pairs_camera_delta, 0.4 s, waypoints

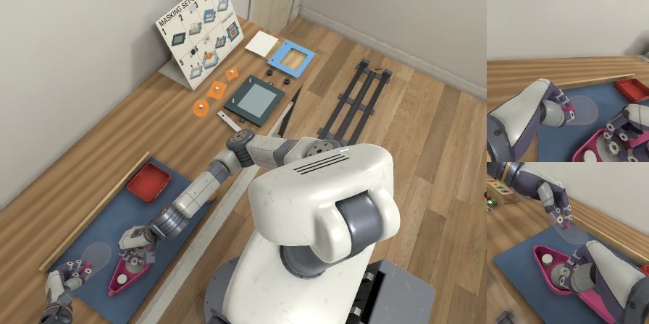R -328 296 890, -16 78 61, -98 -21 1, 8, tips 16 30 124, 15 63 125, 6 44 74, -10 40 66, -21 39 59. L -442 296 830, 28 -15 95, 85 50 -17, 0, tips 16 -38 125, 15 -60 126, 7 -44 65, -10 -42 58, -22 -41 52. Base. Camera 1789, 9 -47 -88

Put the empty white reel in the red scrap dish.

R: position x=+2 y=-9 z=-15 rotation rx=+0.1 ry=+0.2 rz=+0.0 grip=-8 thumb thumb_x=+0 thumb_y=+13 thumb_z=-4 index index_x=+2 index_y=-12 index_z=-4 middle middle_x=+0 middle_y=+0 middle_z=-5 ring ring_x=+0 ring_y=+0 ring_z=-5 little little_x=+2 little_y=+1 little_z=-5 | L: position x=+0 y=+0 z=+0 thumb thumb_x=+0 thumb_y=-7 thumb_z=-2 index index_x=+1 index_y=+7 index_z=-2 middle middle_x=+0 middle_y=-1 middle_z=+0 ring ring_x=+0 ring_y=+0 ring_z=+0 little little_x=+0 little_y=+0 little_z=+0 | base forward=+0 left=+0 turn_left=+0.0
